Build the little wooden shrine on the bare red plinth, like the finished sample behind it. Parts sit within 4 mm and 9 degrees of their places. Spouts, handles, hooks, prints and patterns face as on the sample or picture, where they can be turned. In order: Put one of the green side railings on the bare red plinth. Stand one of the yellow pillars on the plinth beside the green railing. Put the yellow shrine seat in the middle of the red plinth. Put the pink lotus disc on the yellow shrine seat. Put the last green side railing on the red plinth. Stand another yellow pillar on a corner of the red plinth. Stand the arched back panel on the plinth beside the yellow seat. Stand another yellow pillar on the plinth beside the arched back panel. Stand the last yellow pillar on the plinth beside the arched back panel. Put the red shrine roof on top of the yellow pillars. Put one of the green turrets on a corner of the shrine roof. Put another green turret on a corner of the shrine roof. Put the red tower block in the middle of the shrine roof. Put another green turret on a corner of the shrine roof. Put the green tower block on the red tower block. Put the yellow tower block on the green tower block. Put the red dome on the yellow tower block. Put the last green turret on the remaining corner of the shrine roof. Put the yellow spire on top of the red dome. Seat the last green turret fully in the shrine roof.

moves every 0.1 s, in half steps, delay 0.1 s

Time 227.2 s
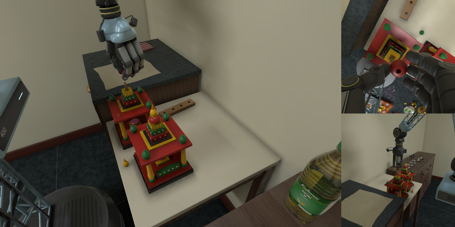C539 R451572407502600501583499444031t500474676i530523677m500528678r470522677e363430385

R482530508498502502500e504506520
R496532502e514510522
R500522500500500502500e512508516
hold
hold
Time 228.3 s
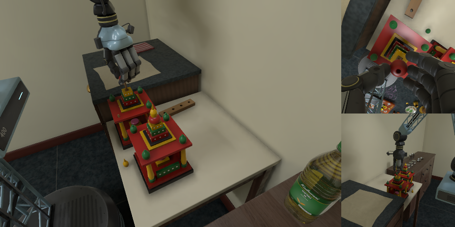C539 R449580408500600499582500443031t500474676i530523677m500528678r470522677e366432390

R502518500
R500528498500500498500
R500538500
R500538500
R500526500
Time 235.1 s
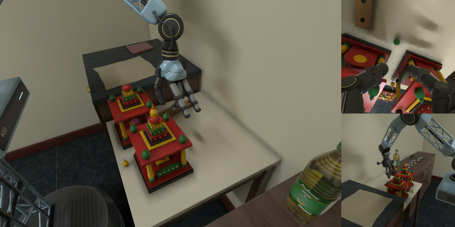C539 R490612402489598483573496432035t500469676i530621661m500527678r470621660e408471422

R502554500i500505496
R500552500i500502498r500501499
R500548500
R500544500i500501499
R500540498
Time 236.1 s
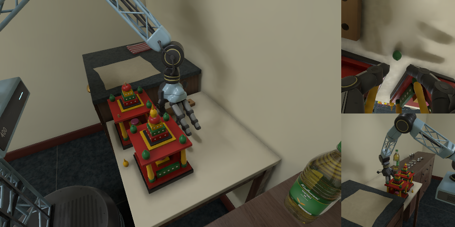C539 R490634402489598483573496432034t500470676i530623658m500527678r470625657e417483425

R500508500
R500506500
hold
hold
hold
R498516498e504514508
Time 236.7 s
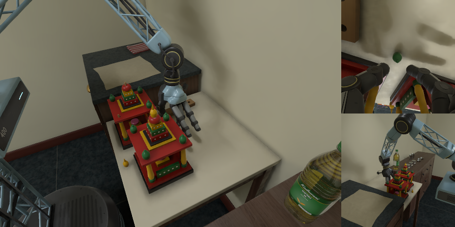C539 R490635402489598483573496432034t500470676i530623658m500527678r470625657e417483425

R498534498
R498546500
R500544500
R500532500
R500518500t500501500i500501499m500499500
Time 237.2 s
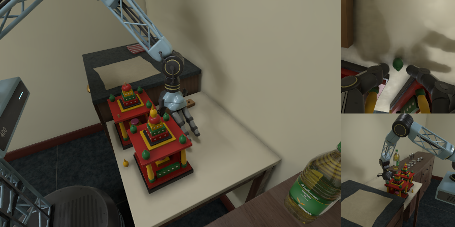C539 R490644402489598483573496432034t500470676i530623658m500527678r470625657e421490427

R498508500t500505500m500496500
R500504500t500508500m500492500
Rt500511500i500502498m500490500
R500506498t500505500m500497500
Rt500503499i500501499m500496499r500498502
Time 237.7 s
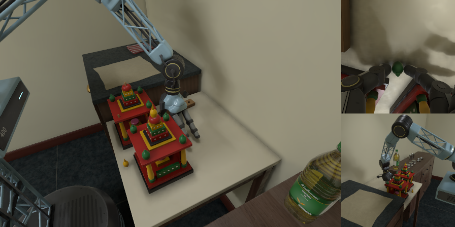C539 R490645402489598484573497432021t500476676i530622659m500520678r470625657e422490426

Rt500505498i500497502m500492497r500494505
Ri500493506m500490496r500493506
R500502498t500507498i500492506m500490497r500493506
R500484498i500494504r500492506
R498460498i500495503r500492506
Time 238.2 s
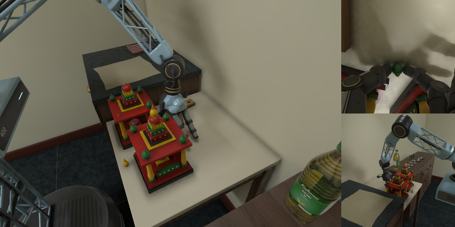C539 R490645402489598484573497432020t500476676i530613667m500519678r470618663e421490426

R498428498t500505499i500493504m500494498r500492506
R500406500t500503500m500496499
R500394498500496500500t500503499i500497502r500499500e456436485
R496390498500488502500t500504499i500498501m500495498r500504497e452434483
R492392496500476502500t500505498i500498501m500493497r500504497e450432477
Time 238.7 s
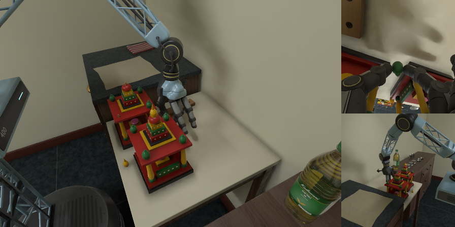C539 R489623402490598484574496433020t500476676i530606671m500520678r470608670e411474423

R490396490498468500500i500497501m500492497r500504497
R478410480498464500500t500506498i500495502m500491497r500501499
R469428469500464502500t500507498i500494503m500490497
R457454459500464502500i500494503r500501499
R445474451498464502500
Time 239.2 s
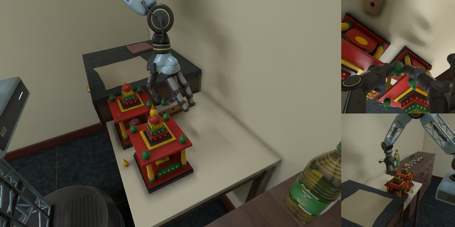C539 R484600397495598482591497459019t500477676i530599674m500519678r470606672e398455412

R429488449498462500500t500506498i500497502r500503498
R417496453498464500500
R403500466500470500500
R394502484500476502500
R396500500e432468481
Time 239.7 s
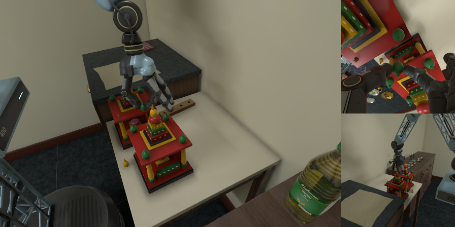C539 R463598385502598481599496489019t500477676i530596676m500519678r470605672e383441399

R406500510498496502500e436476491
R424500513e450482493
R446502509i500499500m500491497r500503498
R472506506t500505498i500500499m500492497
R490510504t500503499i500504498m500496498r500505496
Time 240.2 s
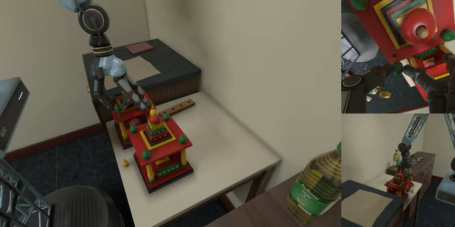C539 R442598387502598481600496493019t500477676i530595677m500519678r470605672e372437397

R498508500t500502499i500509496r500507495
Ri500510495m500496499r500509494
Ri500508495r500509493
Ri500506496r500508494
R500502500
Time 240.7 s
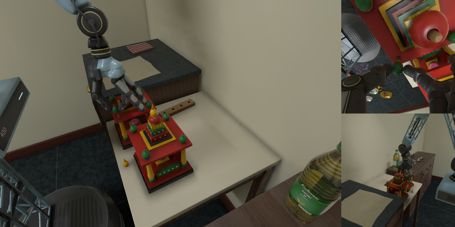C539 R442599387502598480600497493021t500477676i530605671m500520678r470611668e372437398

R502510500500500498500
R504520500500500496500
R504522500i500502499
R500516500
R500514498
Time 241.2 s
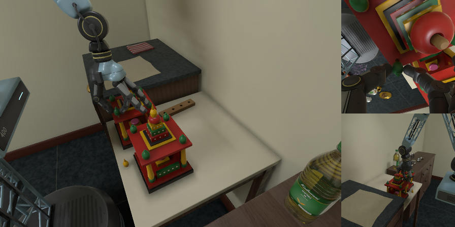C539 R442603387503598480600495493021t500476676i530609669m500520678r470611668e375439401

R500512498
R500508500
hold
hold
hold
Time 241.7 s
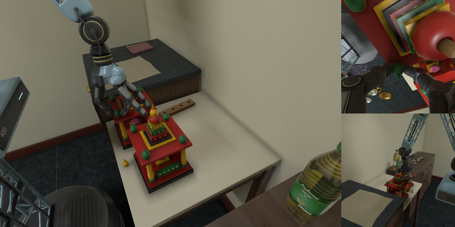C539 R442605387503598481600495493020t500477676i530610668m500520678r470611668e376440401

Rt500505499i500498501m500491497r500504497
R502502502t500506498i500493504m500489496r500501499
R502504502i500492505r500499501
R500504500t500507498i500492505r500498501
R500504500i500492504m500489496
R500504500t500509497m500487495r500499500
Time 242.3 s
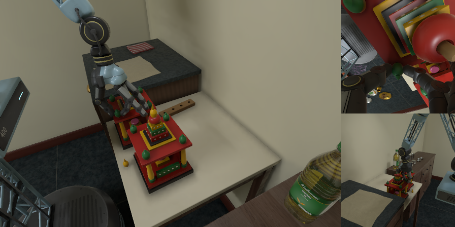C539 R442605388503598481600495493019t500477675i530600674m500519677r470609670e377440402

R500506500t500510497i500496502m500484494r500495503
Rt500512496i500498501m500482493r500493504
Rt500513495i500498501m500480492r500493504
Rt500514495m500478491
Rr500496502
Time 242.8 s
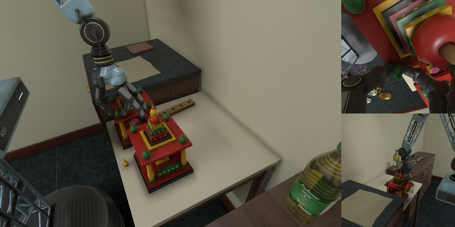C539 R442606388503598481600495493017t500478675i530595676m500518677r470601674e377441402

hold
Rt500510497m500483494
Rt500504499m500494498r500501500
R500500498t500499500m500501500r500502499
hold
Rt500499500
Rt500499500m500500499
R500496500t500497500m500502500
R500478500t500493500i500510495m500506500r500508495
R500452500i500519490m500507500r500515490
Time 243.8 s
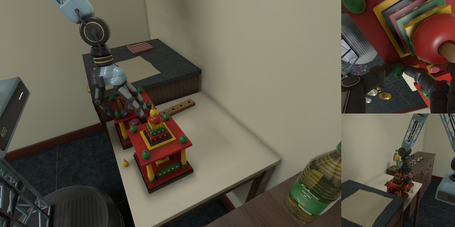C539 R442605388503598480600495493024t500475675i530595676m500522677r470601674e377440402

R498424500t500496500i500520488m500505500r500516489
R498404498t500500501i500514490m500501501r500515489
R500394498i500510492m500499501r500510492
R500390498t500501500i500511490r500506495
R502390500t500501500i500510492r500503497
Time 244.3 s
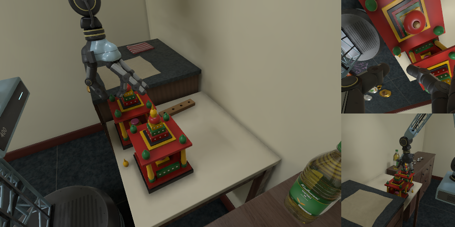C539 R442579388504598481600495493033t500471676i530619662m500527678r470623659e361429381

R500390500i500505496
R502388498i500504496r500501499
R502390498498498502500r500501499
R504392496498488502500i500502498
R506396498498474502500i500505496
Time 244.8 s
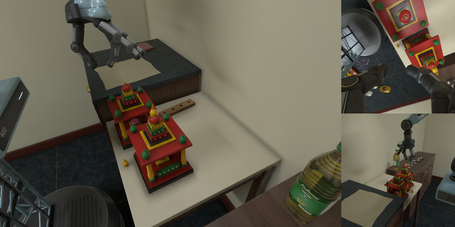C539 R443550387505598481600495496032t500472676i530621660m500526678r470624657e354423349

R510404496500466502500e502502396
R514412494500464500500i500502498
R520422490498462500500
R524430488498462502500
R532444489498462502500e492502490
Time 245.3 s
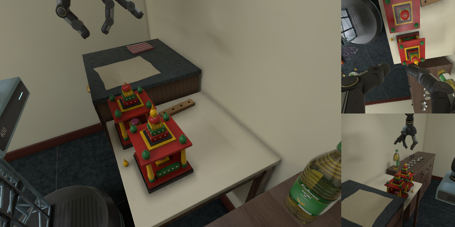C539 R447527385510598484596495529032t500472676i530625657m500526678r470624657e355424326

R542458483498464500500e492498504
R546474479498464500500e494496516
R550488477500464500500e496496526
R549496469500466500500
R539500463500466498500
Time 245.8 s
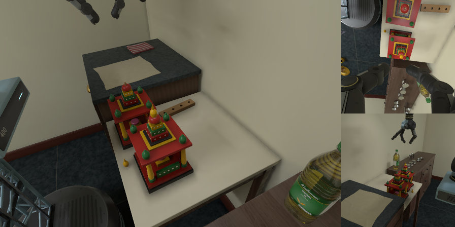C539 R459521380514598487581496559032t500472676i530625657m500526678r470624657e354424330

R517500456500464498500e495504462
R495500452500466498500e483508442
R475500456500466498500e473512428
R465500461500466500500e465516427
R465506469498468500500e463512451
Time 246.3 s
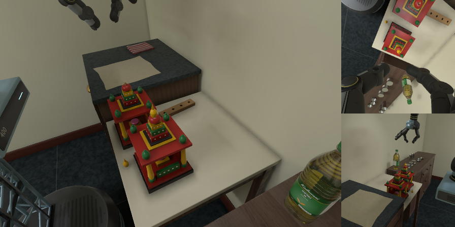C539 R458521368518598493558495582032t500472676i530625657m500526678r470624657e348426315

R470512477498474500500e462504483
R476518484498476500500e460498507
R476528484500472500500e462498515
R476540482500466502500e466498513
R480548484500464500500e476498510
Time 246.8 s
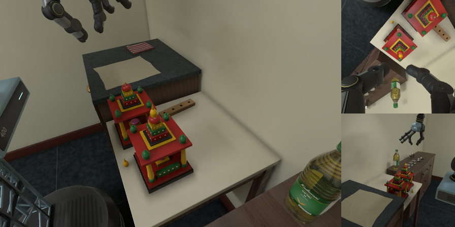C539 R451527363519598498533496594032t500472676i530625657m500526678r470624657e338427314

R486552488500464500500e488500506
R486554492500462500500e494498508
R488556492500462500500e498496520
R492556494500462500500e501492532
R494558494500462500500e507492540
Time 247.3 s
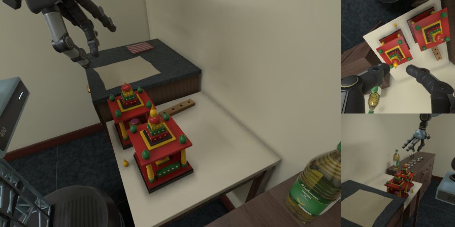C539 R447542361519598504499496600032t500472676i530625657m500526678r470624657e337426319

R496560494500462500500e515492534
R494562494500464500500
R496562496500462500500
R498564496500462500500
R498566498500464500500
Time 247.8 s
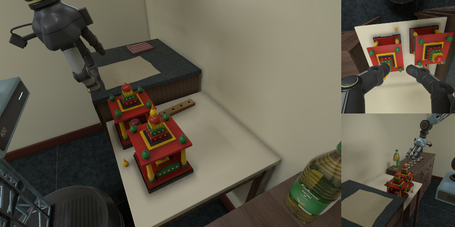C539 R446557359516598510467496594032t500472676i530625657m500526678r470624657e342424325

R498566500500466498500
R498558500500470498500
R498550498500476500500
R500544498498478500500
R502544500498480498500
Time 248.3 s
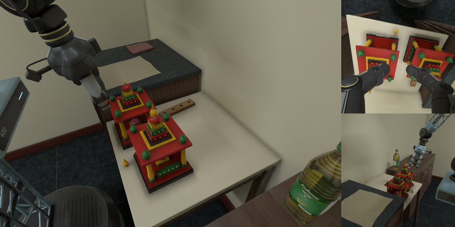C539 R446574359513598514442496581032t500472676i530625657m500526678r470624657e356423347

R500544500500482498500e547510581
R500546498500484500500e551512563
R500546496500484500500e553514553
R500546500500484500500
R500536500500488500500e542512521
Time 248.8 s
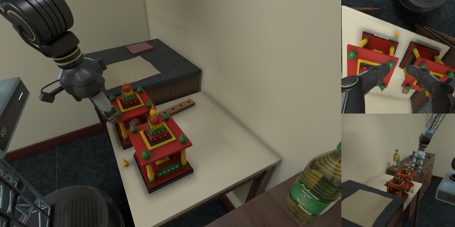C539 R446586359511598516430496571032t500472676i530625657m500526678r470624657e370426365

R500526498e528506494
R500520498e520502480
R498518500e518500478
R500518500e520500478
R500518500500498498500e520502476
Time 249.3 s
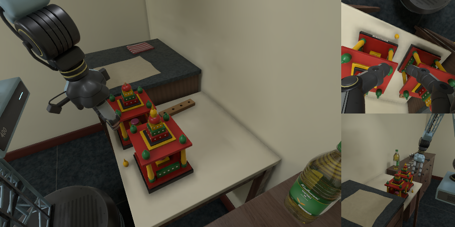C539 R446592359510598516428496570032t500472676i530625657m500526678r470624657e375427362

R500520500e520502476
R500518500e520504476
R500518500e520504476
R500518498e522506478
R500520498e522506476
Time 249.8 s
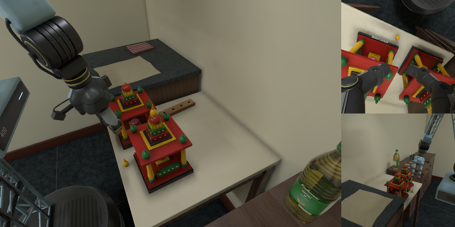C539 R446598359511598516428497569032t500472676i530625657m500526678r470624657e382429355

R500522500e526508474
R500526500e532510473
R500528500e535510471
R500530500e535512469
R498530500e537514469
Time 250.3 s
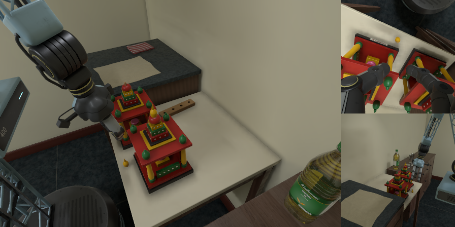C539 R446605359511598516428497569032t500472676i530625657m500526678r470624657e391431348

R500528500e535514469
R500528498e537516469
R500536498e543520465
R500550500e559532453
R500562500e573544441
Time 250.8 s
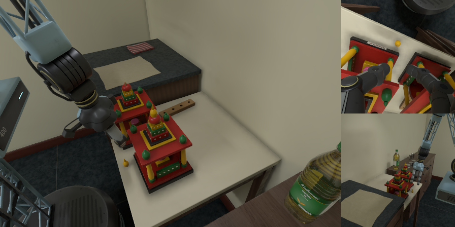C539 R446613359511598516428497569032t500472676i530625657m500526678r470624657e399435342

R500566500e577550435
R500566500
R500562500
R500546500e553542471
R500528500e532526491
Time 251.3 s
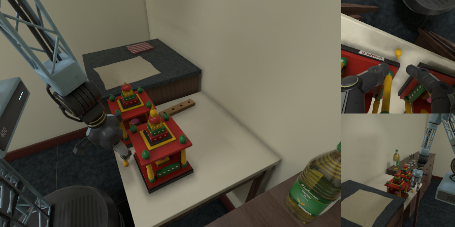C539 R446631359510598516428496569032t500472676i530625657m500526678r470624657e421450326

R498514500e516514498
Re506506498
hold
hold
R500524502
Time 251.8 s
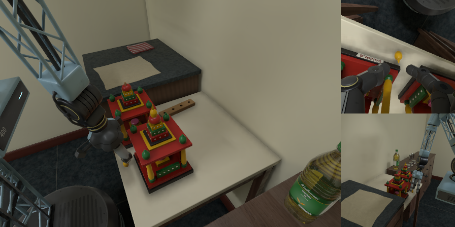C539 R446632359511598516428496569032t500472676i530625657m500526678r470624657e423452325

R500546504500498502500
R502554504
R502550502
R500536500e534536499
R500522500e520522504
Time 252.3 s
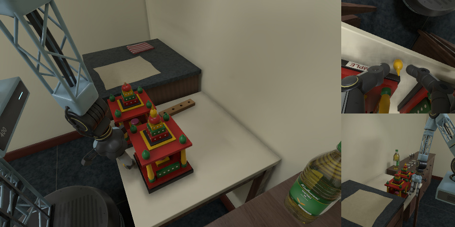C539 R446645359510598517427496568032t500472676i530625657m500526678r470624657e435463323

R498510502e508510504
Re506508498
R500506500502500502500
hold
hold
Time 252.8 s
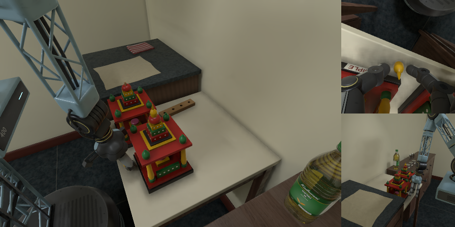C539 R446645359510598516427496568031t500472676i530625657m500526678r470624657e435464324

Rt500501501m500498500
R498502502t500504500m500495500
Rm500495500
Rt500505500m500495500
Rt500505500m500495500
Rt500505500m500495500
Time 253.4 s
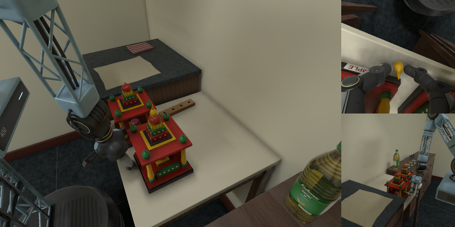C539 R446645360510598516427496568023t500475676i530625657m500521678r470624657e435464324

Rt500505500m500495500
R500500500t500501500m500499500e500500502
R498482500t500503499i500498501m500495498r500499502e484482508
R498460500t500506498i500493506m500490496r500496504
R498432500t500507497i500493506m500489495r500493506
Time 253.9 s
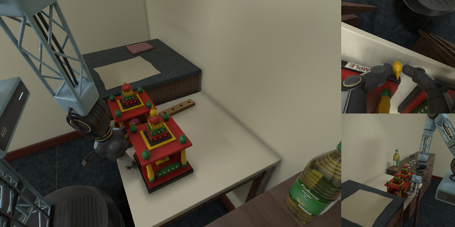C539 R446641360510598517427496568017t500477676i530622659m500517678r470624658e432459326

R500412500t500507497i500492506m500489496r500493506
R500404500i500492506r500492506
R500402502t500507498i500492506r500492506
R500402502500502500500i500492505r500492506e388430508
R500398502500504500500i500492505r500492505e382438498
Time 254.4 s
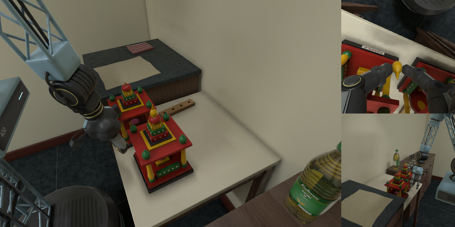C539 R446619360510598517427496568016t500478676i530611668m500517678r470613666e411442330

R500394504500504502500i500492505r500492505e380444506
R502392510502506502500i500492505r500493504e378448522
R502398518502506500500i500492504r500492504e385458534
R502406526502506500500e397468544
R503420536r500495503e417478549
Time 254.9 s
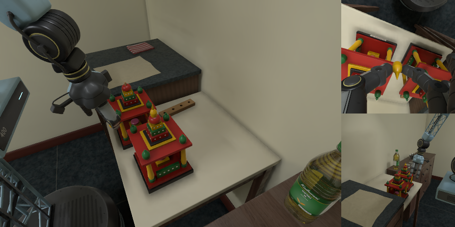C539 R446591362511598516431496572016t500478676i530599675m500517678r470601674e379428335

R505434550500504502500i500497501r500495502
R507450566500504500500
R509462580502504500500
R508476594502504500500
R510486604
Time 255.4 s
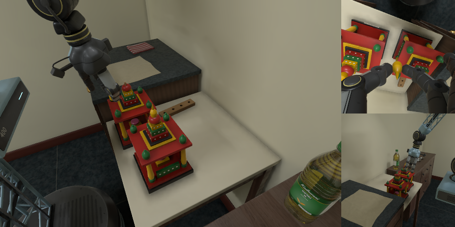C539 R447577379511598516434495575016t500478676i530595676m500517678r470595676e364424345

R508494606502502500500
R508498600
R509500584
R507500566
R503502542
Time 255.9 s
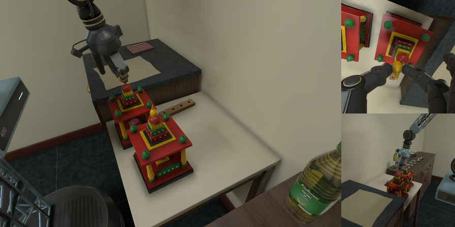C539 R450575405511598516435495576016t500478676i530595676m500517678r470595676e373426349

R500508520
R500510506
hold
hold
hold
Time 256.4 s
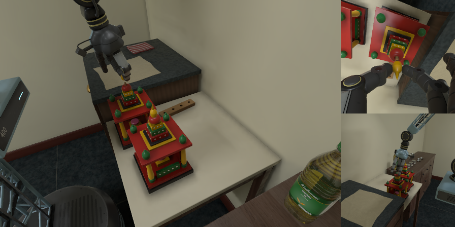C539 R449577408512598516435495576016t500478676i530595676m500517678r470595676e376426349

R500510500498500500500t500511496i500502499m500485494r500502499
R500520500496500498500t500514495i500501500m500481492r500501500
R500520502496500498500m500480492
R500516502i500499500r500499501
R500514498
